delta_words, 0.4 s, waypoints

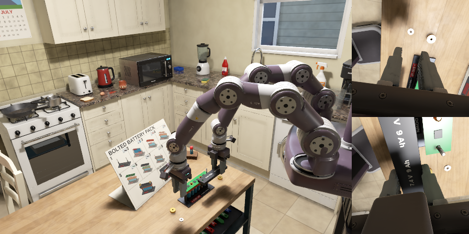R 166 714 994, 1 100 0, -69 0 72, 37. L -20 675 801, 1 100 0, -69 1 72, 29. Base. Camera 831, -2 40 92, 100 5 0

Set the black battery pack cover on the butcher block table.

R right 49 down 71 away 4 ccw 1 close 8 L left 1 down 1 tipaway 0 B501500499
